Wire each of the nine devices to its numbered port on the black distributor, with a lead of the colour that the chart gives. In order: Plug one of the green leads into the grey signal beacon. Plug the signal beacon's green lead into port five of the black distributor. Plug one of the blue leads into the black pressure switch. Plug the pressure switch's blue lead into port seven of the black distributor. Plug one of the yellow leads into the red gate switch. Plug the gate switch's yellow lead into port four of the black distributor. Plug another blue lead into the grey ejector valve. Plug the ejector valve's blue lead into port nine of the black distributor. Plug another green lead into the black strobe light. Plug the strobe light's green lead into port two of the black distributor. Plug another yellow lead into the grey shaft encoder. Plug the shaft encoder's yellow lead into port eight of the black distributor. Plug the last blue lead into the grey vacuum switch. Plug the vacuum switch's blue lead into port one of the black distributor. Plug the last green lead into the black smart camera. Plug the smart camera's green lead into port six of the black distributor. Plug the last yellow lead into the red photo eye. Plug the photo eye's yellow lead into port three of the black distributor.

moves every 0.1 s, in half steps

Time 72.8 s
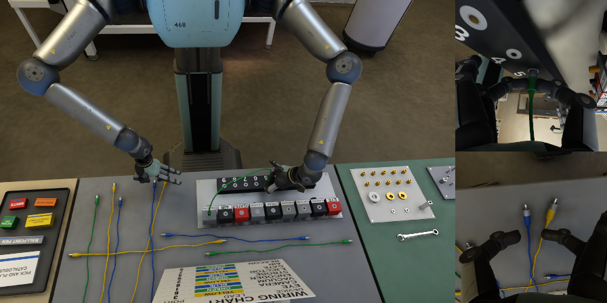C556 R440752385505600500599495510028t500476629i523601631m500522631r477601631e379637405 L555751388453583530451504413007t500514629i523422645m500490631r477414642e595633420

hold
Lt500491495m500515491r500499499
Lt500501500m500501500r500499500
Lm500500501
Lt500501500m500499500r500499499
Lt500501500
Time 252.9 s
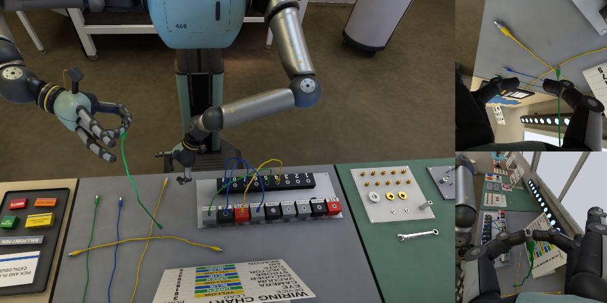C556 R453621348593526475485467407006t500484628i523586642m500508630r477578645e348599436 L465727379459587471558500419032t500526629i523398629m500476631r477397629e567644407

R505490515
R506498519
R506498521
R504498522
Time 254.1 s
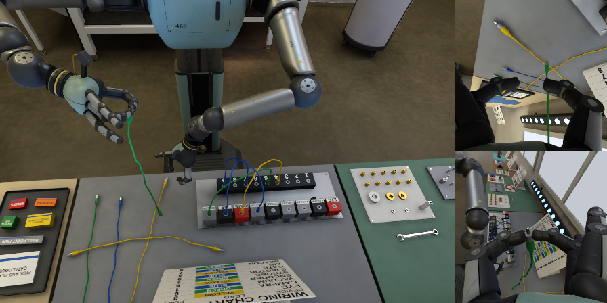C556 R455621359593526475485467407006t500484628i523586642m500508630r477578645e344602443 L465727378459587471558500419032t500526629i523398629m500476631r477397629e567644407

R504500520
R503510514
R503524505 L500502498
R502530502 L489518486500496500500
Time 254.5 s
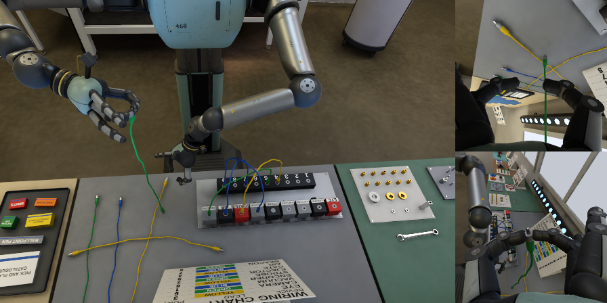C556 R455625361593526475485467407006t500484628i523586642m500508630r477578645e344603445 L464728378459587471558500419032t500526629i523398629m500476631r477397629e567644407

R503528504m500475480 L478536474498494502500
R510516510 L475546468498492502500
R522504518 L475546468498490502500
R529496523e503490493 L475544468498490502500
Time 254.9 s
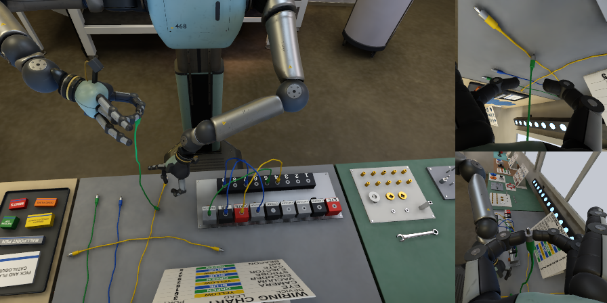C556 R458628363593526475485467407006t500485628i523586642m500508630r477578645e344604444 L458738370460586468564500423032t500526629i523398629m500476631r477397629e559650408

R527496523 L477544468498490500500
R517496515 L478544470498490500500
L476542474498492502500
L480540480498492502500
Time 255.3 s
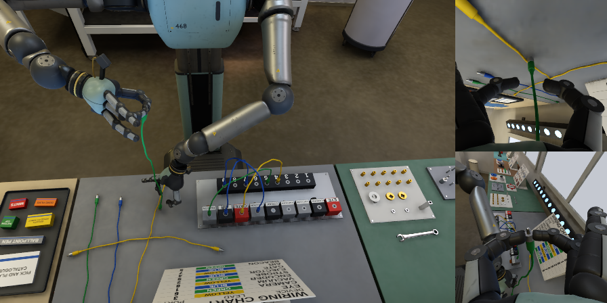C556 R461627365593526475485467407006t500485628i523586642m500508630r477578645e344603444 L453748364462585465568500427032t500526629i523398629m500476631r477397629e549655409

L484536483496492503500
L492522491
L500504498498498500500
hold
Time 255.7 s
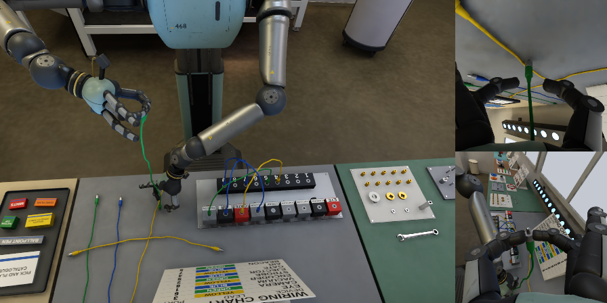C556 R461627365593526475485467407006t500485628i523586642m500508630r477578645e344603444 L451752361463585462571500429032t500526629i523398629m500476631r477397629e545658411

hold
hold
hold
hold
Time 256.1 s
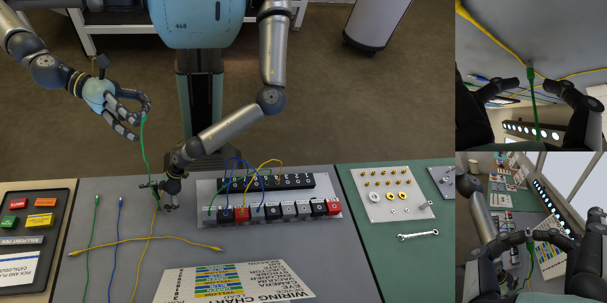C556 R460627365593526475485467407006t500485628i523586642m500508630r477578645e344603444 L451752361463585462571500429032t500526629i523398629m500476631r477397629e545658411

hold
hold
hold
hold
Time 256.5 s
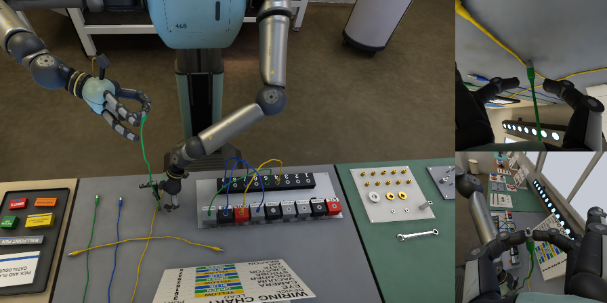C556 R461627365593526475485467407006t500485628i523586642m500508630r477578645e344603444 L451752361463585462571500429032t500526629i523398629m500476631r477397629e545658411

hold
hold
hold
L495510497504490509500
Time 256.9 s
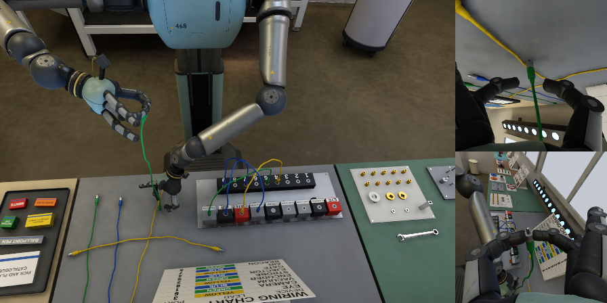C556 R461627365593526475485467407006t500485628i523586642m500508630r477578645e344603444 L451752361462584462571501430032t500526629i523398629m500476631r477397629e545658411

L490522492508480519500
L488526492511476522500
R503498504 L490522492508478521500
L495514495505486513500
